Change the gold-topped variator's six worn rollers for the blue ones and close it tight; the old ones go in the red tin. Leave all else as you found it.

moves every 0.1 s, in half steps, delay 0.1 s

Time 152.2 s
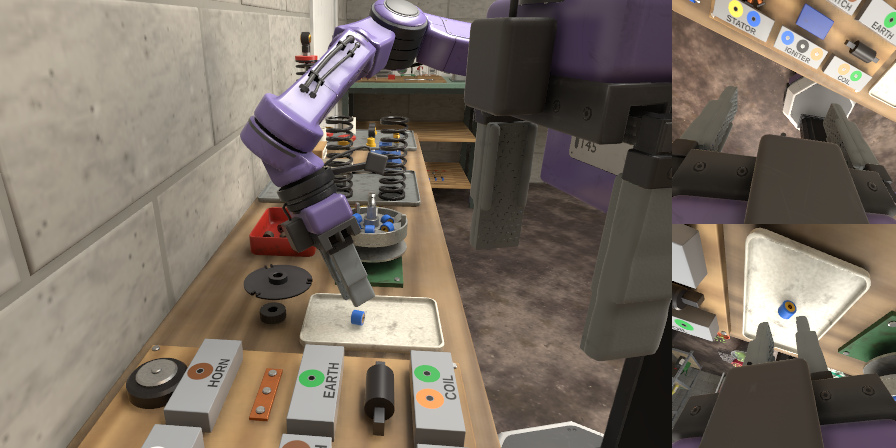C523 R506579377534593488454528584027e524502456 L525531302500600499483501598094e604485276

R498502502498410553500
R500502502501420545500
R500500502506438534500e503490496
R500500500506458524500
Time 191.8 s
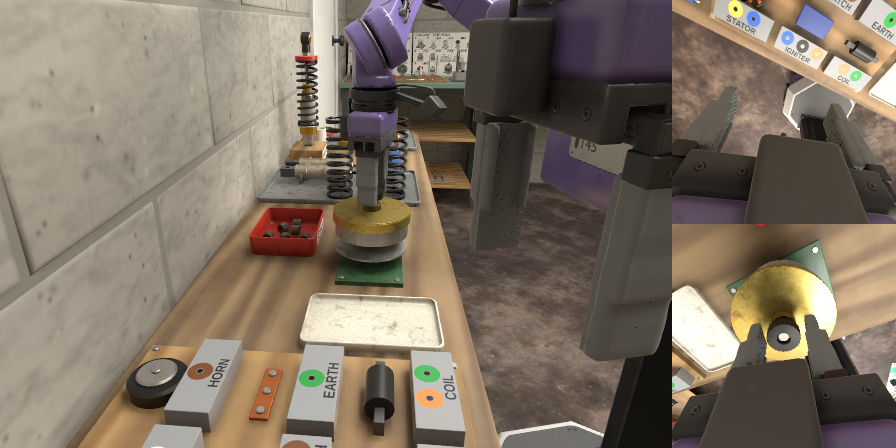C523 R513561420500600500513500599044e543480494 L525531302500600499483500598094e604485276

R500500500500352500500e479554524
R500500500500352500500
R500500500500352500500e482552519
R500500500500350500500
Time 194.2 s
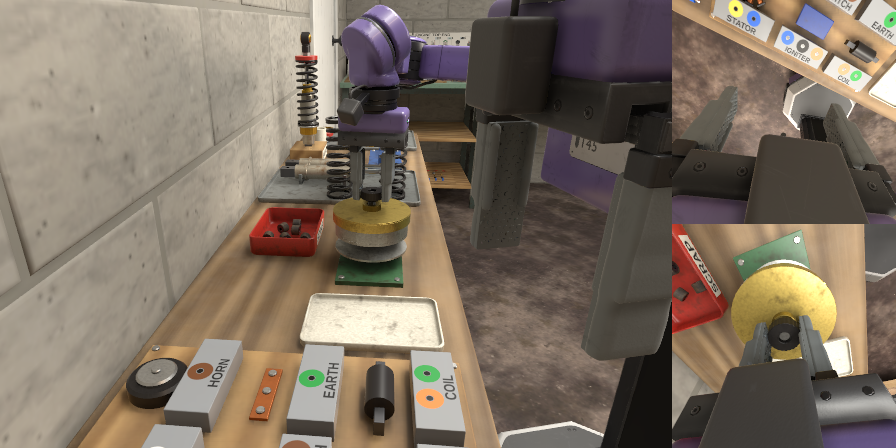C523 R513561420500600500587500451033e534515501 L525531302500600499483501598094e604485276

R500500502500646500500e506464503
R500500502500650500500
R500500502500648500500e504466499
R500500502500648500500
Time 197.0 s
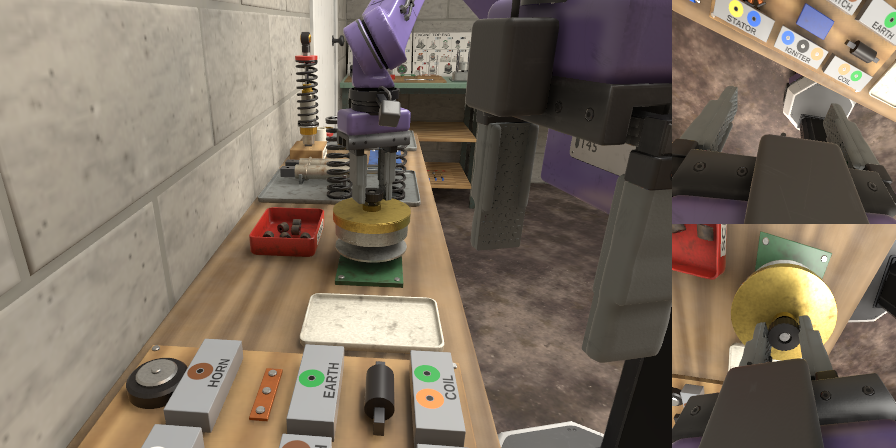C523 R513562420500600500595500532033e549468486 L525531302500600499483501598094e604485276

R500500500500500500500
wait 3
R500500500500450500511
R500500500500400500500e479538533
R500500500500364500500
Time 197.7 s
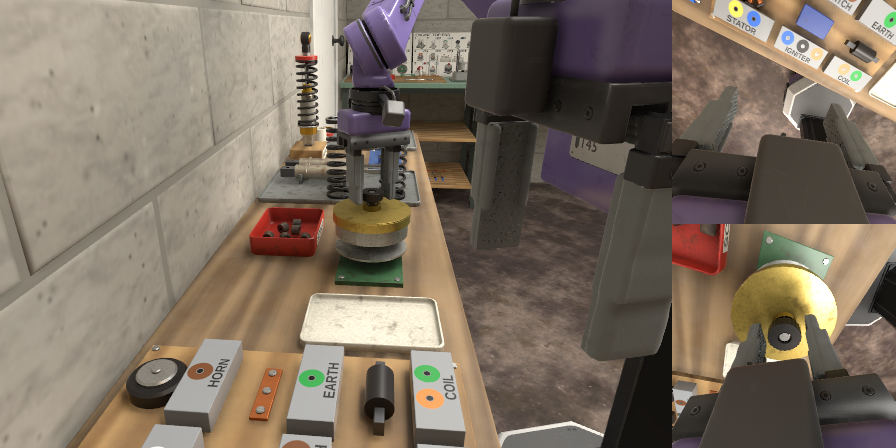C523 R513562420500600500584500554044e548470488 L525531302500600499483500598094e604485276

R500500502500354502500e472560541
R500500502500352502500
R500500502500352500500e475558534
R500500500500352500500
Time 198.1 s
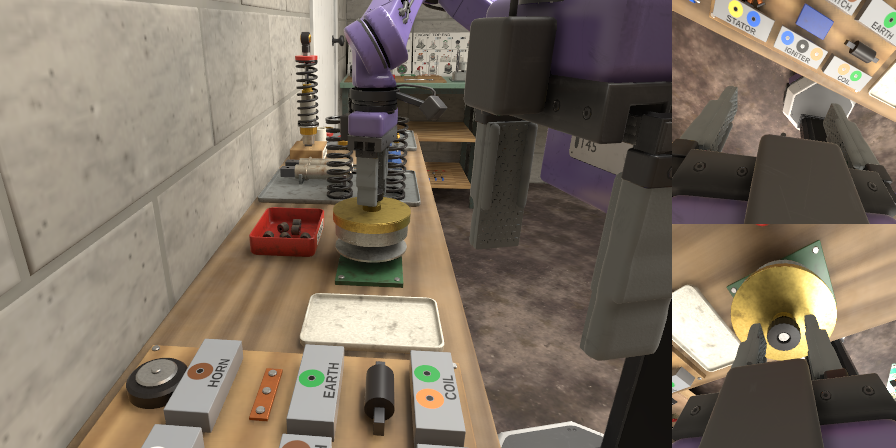C523 R513561420500600500502500600044e543480494 L525531302500600499483500598094e604485276

R500500500500352500500e479554522
R500502500500352500500
R500500500500352500500e484550517
R500500500500352500500
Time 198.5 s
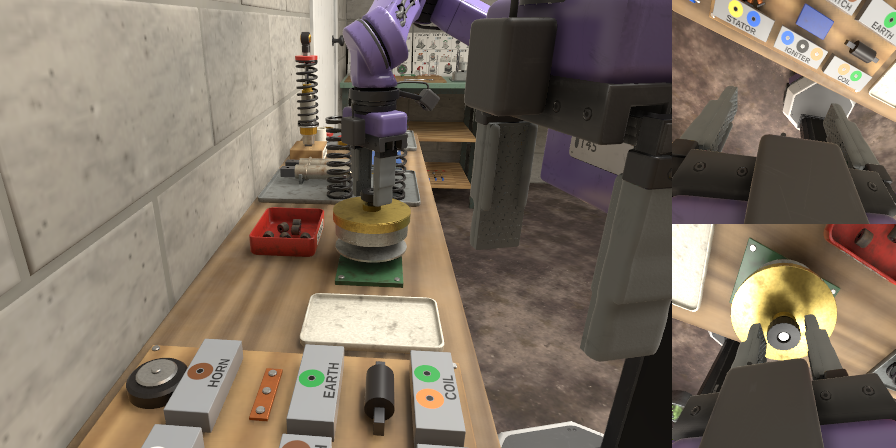C523 R513562420500600500423501564044e540489498 L525531302500600499483500598094e604485276

R500500500500352500500e486546511
R500500500500352500500
R500500500500352500500e488544510
R500500500500352502500
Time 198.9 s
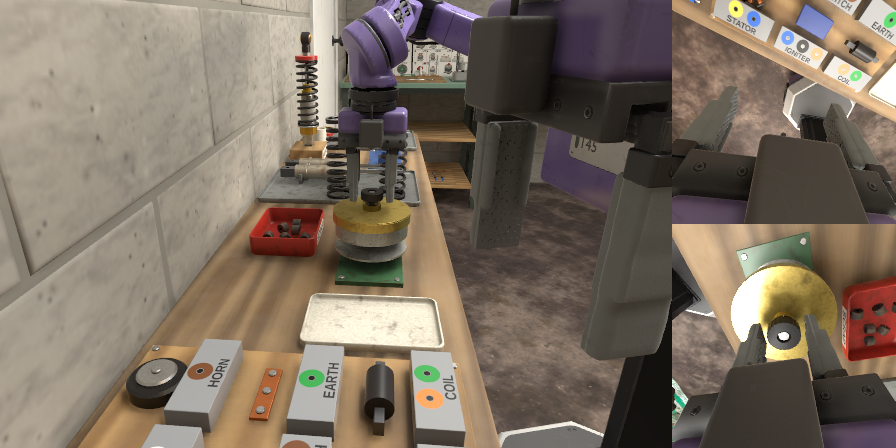C523 R513562420501600500400501492044e538496500 L525531302500600499483501598094e604485276

R500500500500352502500e490544508
R500500500500352500500
R500500500500352500500
R500500500500352500500e492538500
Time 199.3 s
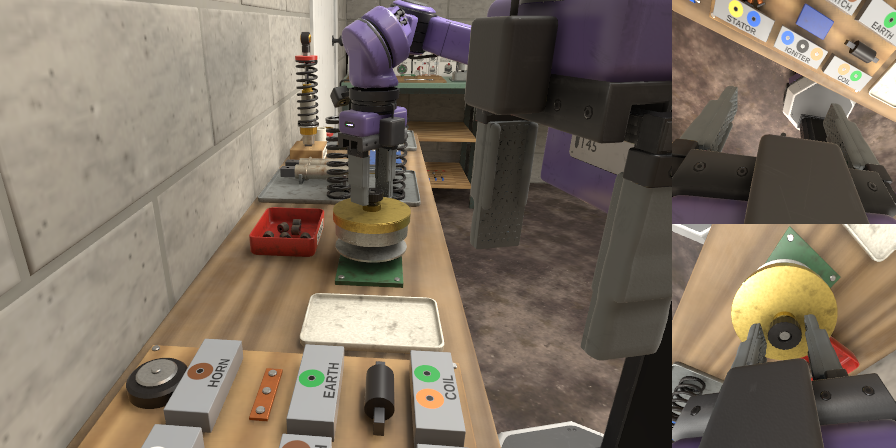C523 R513561420500600500452500412044e536503501 L525531302500600499483501598094e604485276

R500500500500350502500
R502502500500350500500
R500500502500352500500e495538503
R500500500500352500500
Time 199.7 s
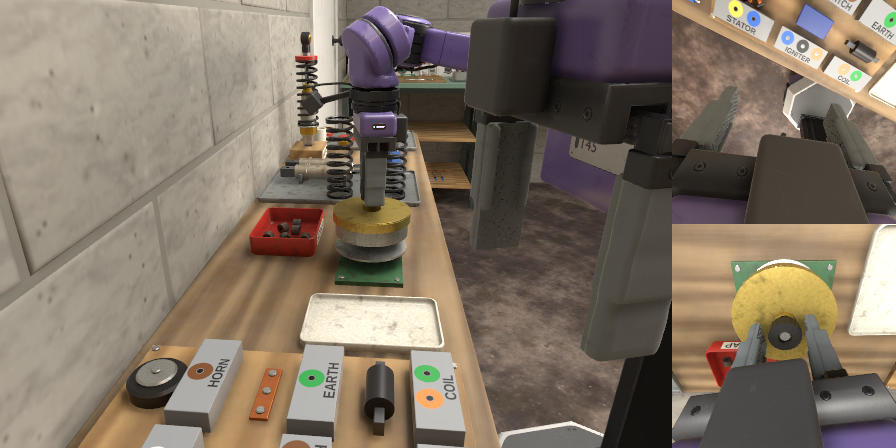C523 R513562420500600500539500408044e535509501 L525531302500600499483501598094e604485276

R500500500500352500500e495546503
R500500500500352500500
R500500500500360500500
R500500500500400500500
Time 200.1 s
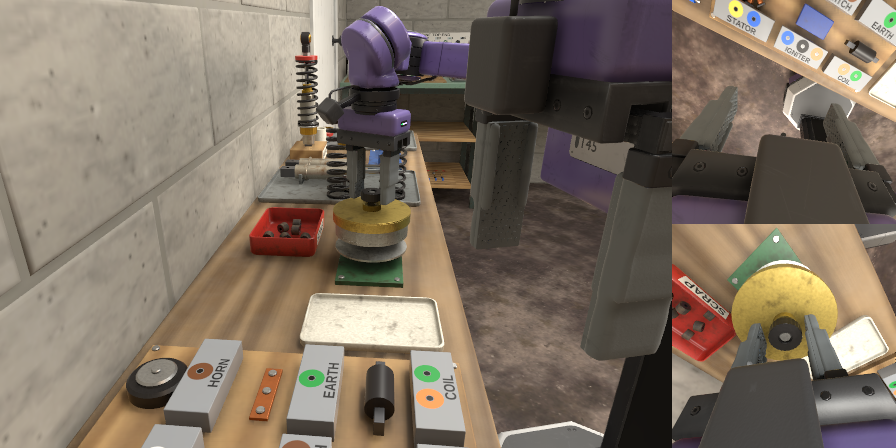C523 R513562420500600500592500460044e534516501 L525531302500600499483501598094e604485276

R500500500500456500460
R500500500500528500460e502494502
R500500500500586500461
R500500502500622500500e504474503
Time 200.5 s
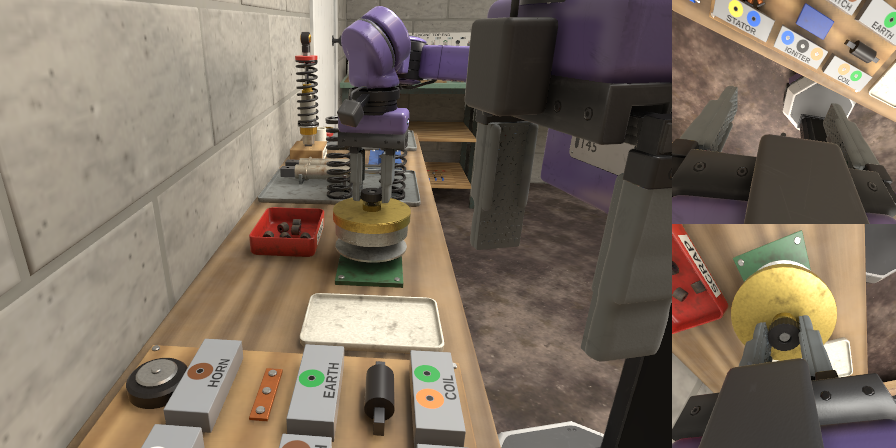C523 R513562420500600500592500461033e534516501 L525531302500600499483501598094e604485276

R500500502500636500500
R500500502500638500500
R500500502500640500500e504468499
R500500502500638500500
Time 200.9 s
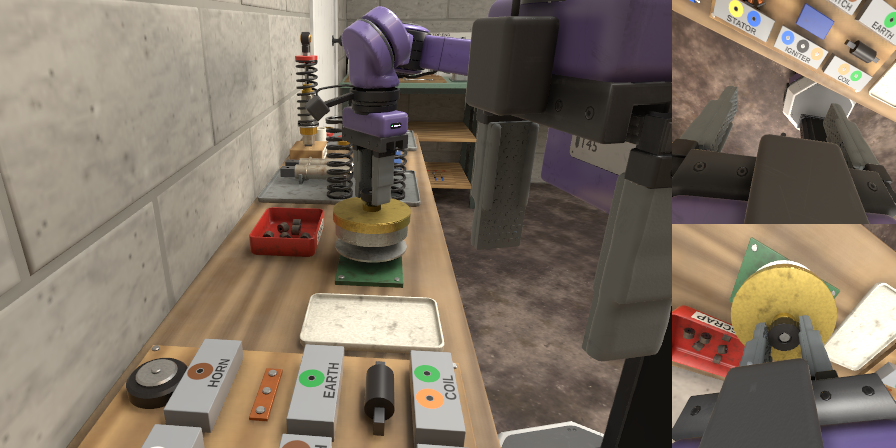C523 R514562420500600500535500406033e535510501 L525531302500600499483500598094e604485276

R498500502500638500500
R498500502500638500500e506464499
R500500502500638500500
R500500502500638500500e507466497
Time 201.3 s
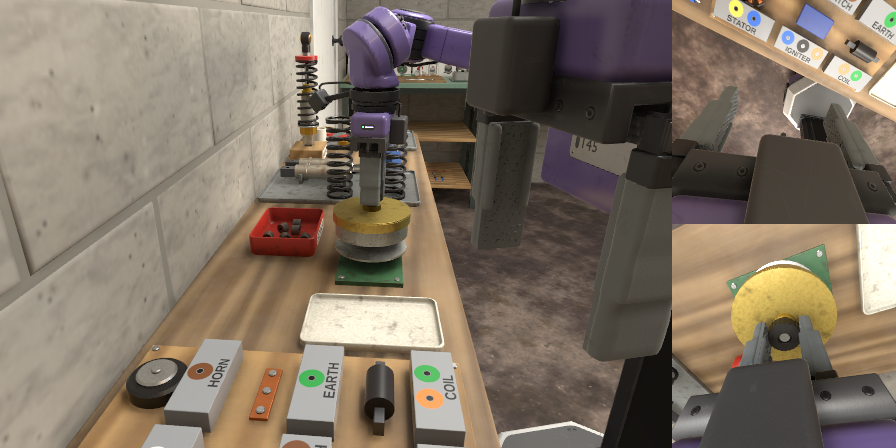C523 R513562420500600500455500411033e536504501 L525531302500600499483500598094e604485276

R500500502500638500500
R499500504500638500500e509464496
R499500504500638500500
R499500504500638500500e509466494
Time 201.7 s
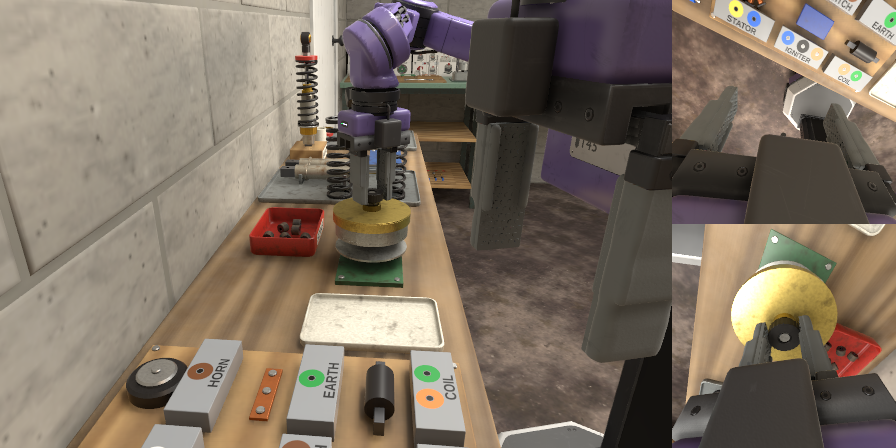C523 R513562420500600500402500482033e537498500 L525531302500600500483500598094e604485276

R499500504500638500500
R499500504500640500500e510464492
R500500502500638498500
R502500502500638498500e513460488
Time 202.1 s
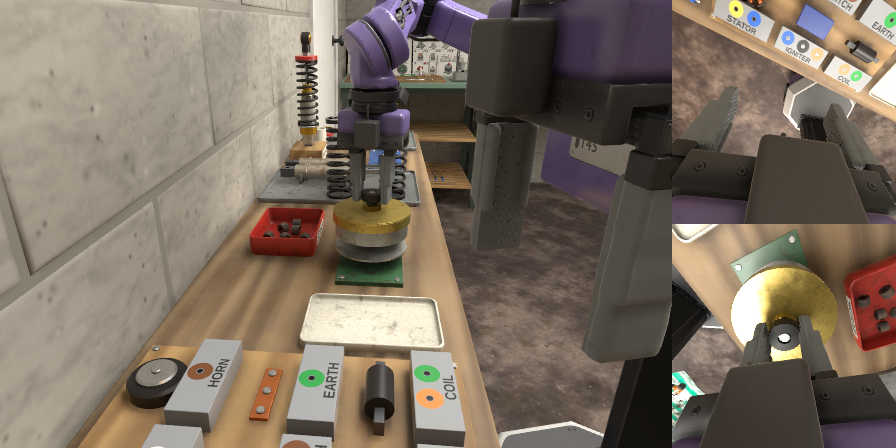C523 R513562420500600500420500560033e539491499 L525531302500600499483500598094e604484276

R502500502500638500500
R502500502500638500500e515458485
R502500502500638500500
R502500502500638500500e518456481
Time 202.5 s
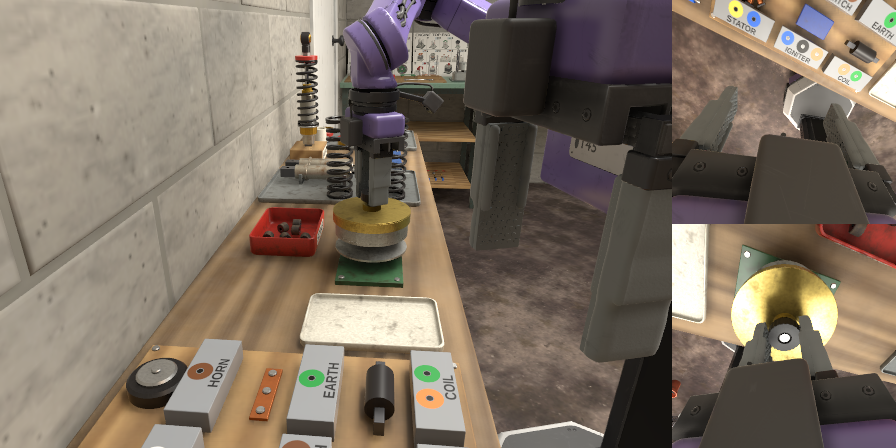C523 R513562420500600500490500600033e541484496 L525531302500600499483501598094e604485276

R502500502498638500500
R502500502498638500500e521454476
R502500502498638500500
R502500500500638500500e525450466
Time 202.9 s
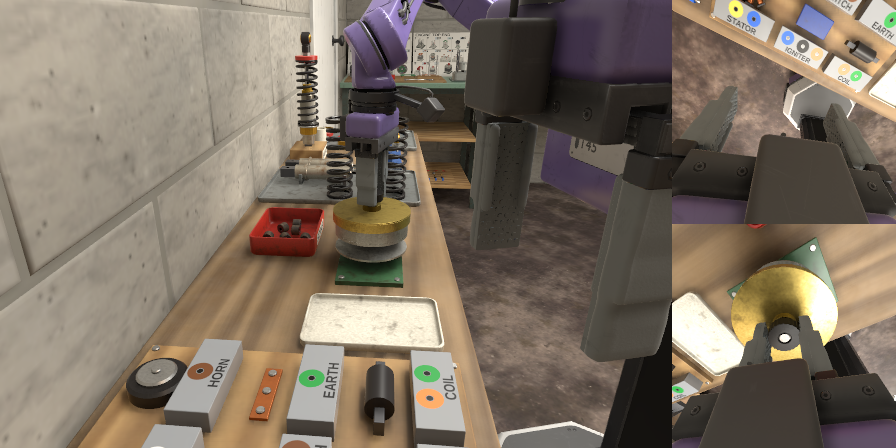C523 R513562420500600500567500575033e545475491 L525531302500600499483501598094e604485276

R502500500500632500500
R500500500500594500500
hold
hold
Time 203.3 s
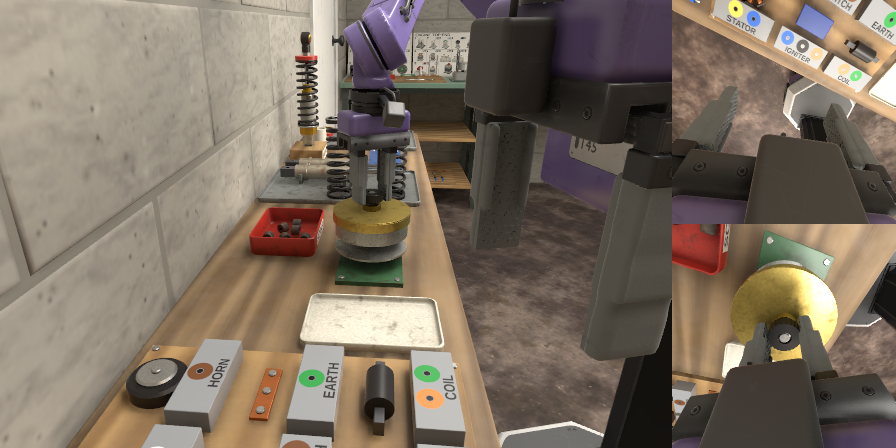C523 R513562420500600500595500532033e549468486 L525531302500600499483501598094e604485276

hold
hold
R500500500500450500511e486522520
R500500500500402500500
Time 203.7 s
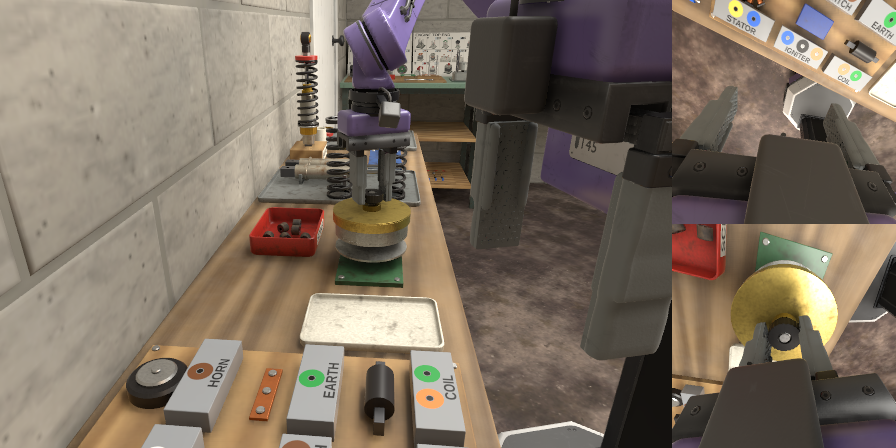C523 R513562420500600500593500538034e548469486 L525531302500600499483501598094e604485276

R500500500500364500500e471556543
R500500502500354500500
R500500502500352500500e475560536
R500500500500352500500
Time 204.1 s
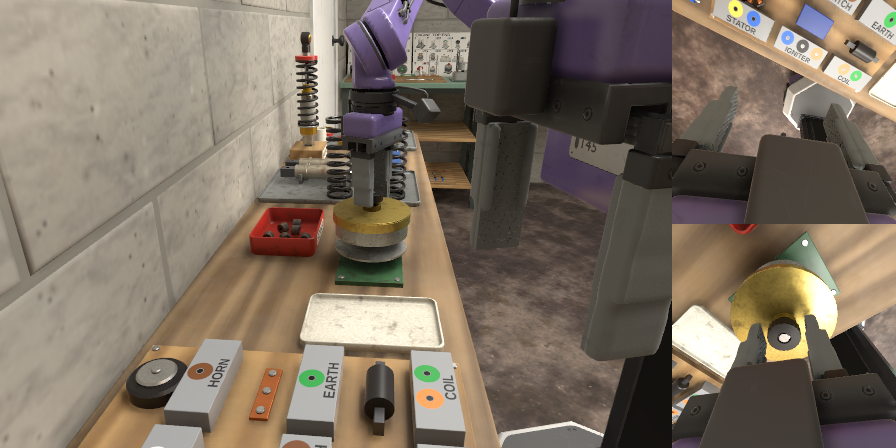C523 R513562420500600500534500594044e544478493 L525531302500600499483501598094e604485276

R500500500500352500500e479554526
R500500500500352500500
R500500500500352500500e482550521
R500500500500352500500
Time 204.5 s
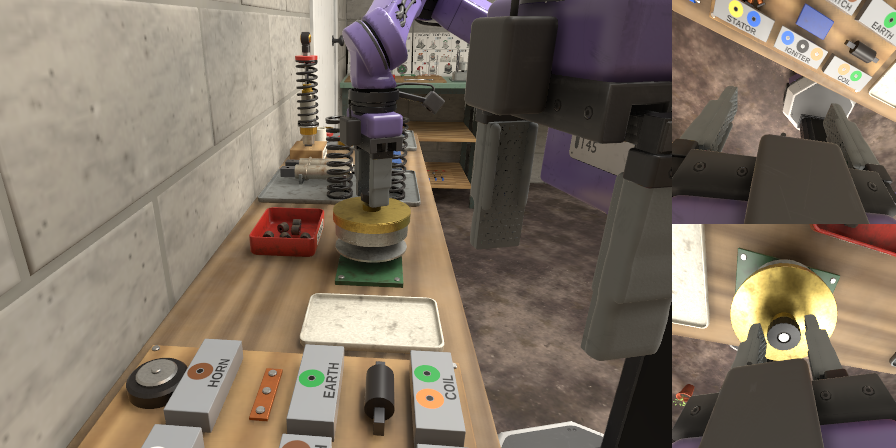C523 R513562420501600500439500580044e540487497 L525531302500600499483501598094e604485276

R500502500500352500500e485548515
R500502500500352500500
R500500500500352500500e487546512
R500500500500352500500
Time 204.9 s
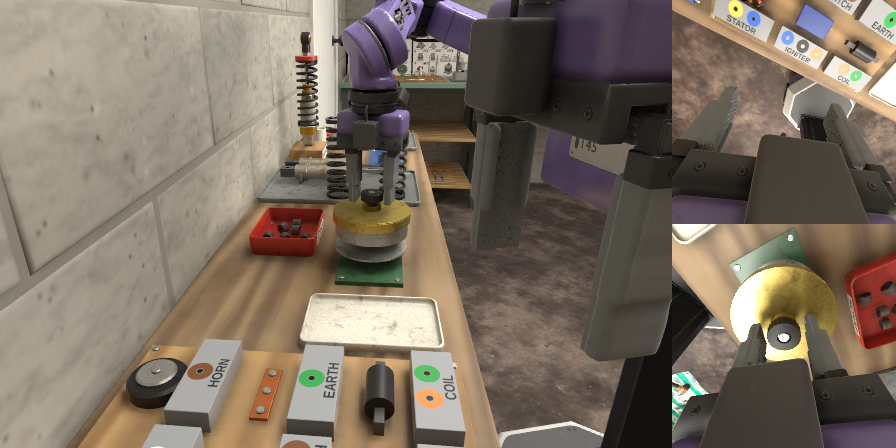C523 R513562420501600500400501503044e538495499 L525531302500600499483500598094e604485276

R500500500500352500500
R500500502500352500500e492540509
R500500500500352500500
R500500500500352500500
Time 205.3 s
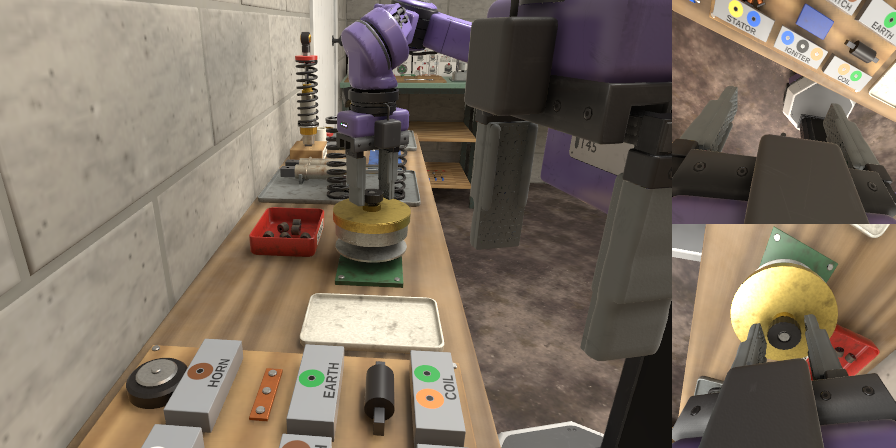C523 R513562420500600501426501432044e536502501 L525531302500600499483500598094e604485276

R500500500500352500500e493542507
R500500500500350500500
R502500500500350500500
R500500500498352500500e497538506
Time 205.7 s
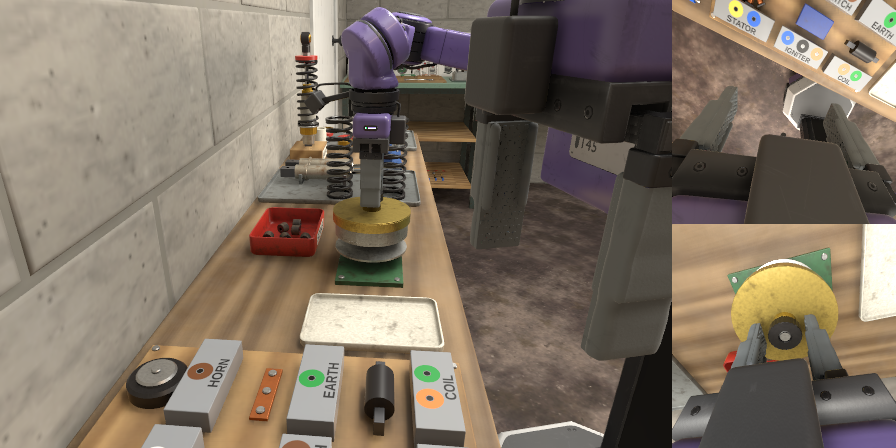C523 R513562420500600501507501400044e535508501 L525531302500600499483501598094e604485276

R500500500498352500500
R500500500500352500500e496540501
R500500500500352502500
R500502500500360500500e496540499
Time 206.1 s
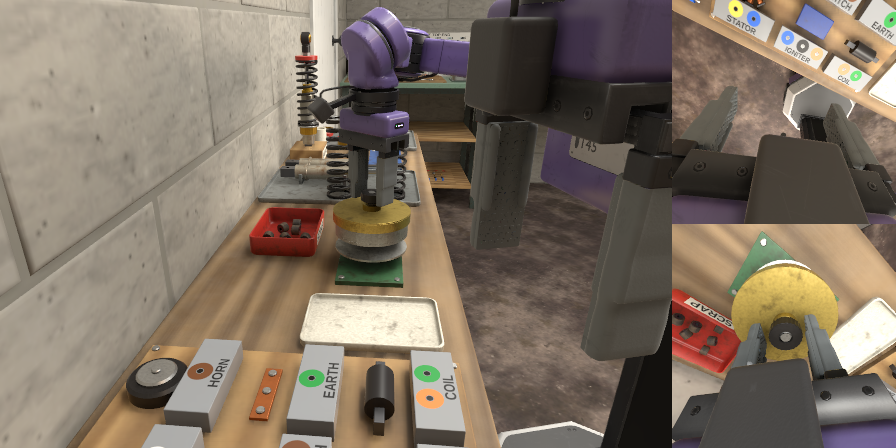C523 R513562420500600500581500442044e534515501 L525531302500600499483501598094e604485276

R500502500500400500500
R500500500500456500460
R500500500500528500460
R500500500500586500460e503478505
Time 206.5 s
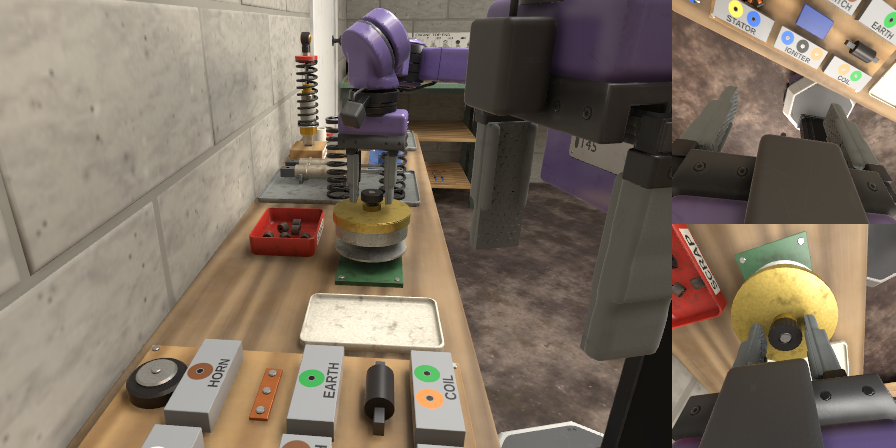C523 R513562420500600500595500469033e534517501 L525531302500600499483501598094e604485276

R500500502500622500490
R500500502500636500490e504466501
R500500502500638500490
R500500502500638500500e504464499
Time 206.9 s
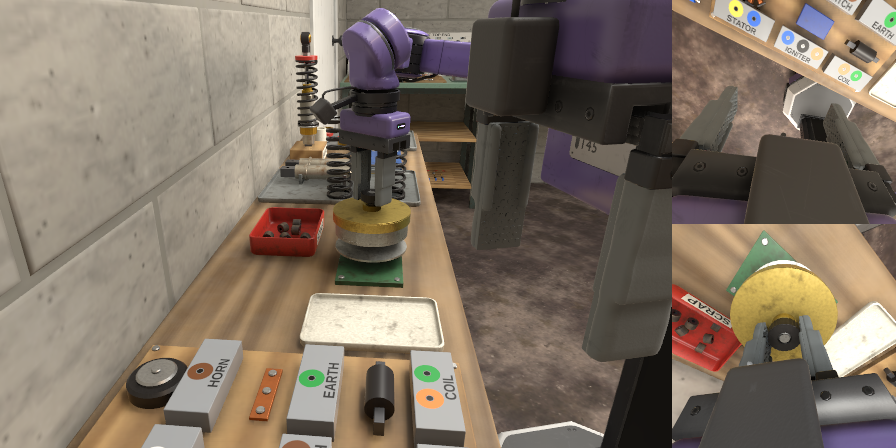C523 R513562420500600500554500416033e535512501 L525531302500600499483500598094e604485276

R500500502500638500500
R500500502500640500500e504470499
R500500502500640500500
R500500502500638500500
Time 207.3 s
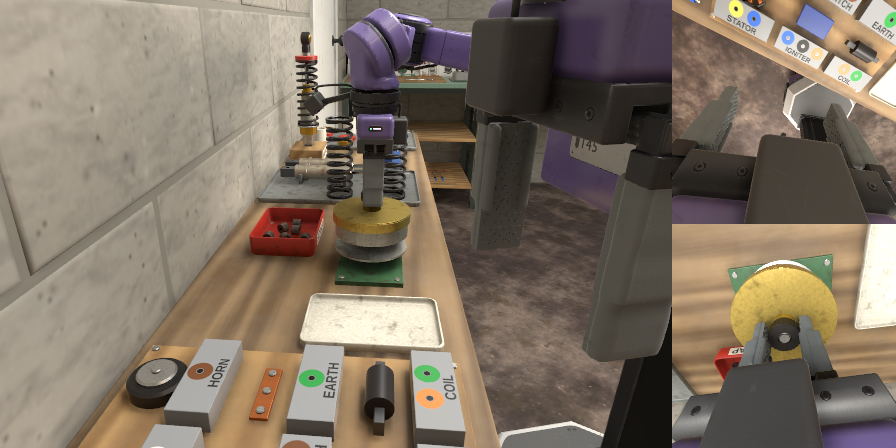C523 R513562420500600500474500403033e536506501 L525531302500600499483500598094e604485276

R500500502500638500500e507464497
R500500502500638500500
R500500502500638500500e507466495
R500500502500638500500
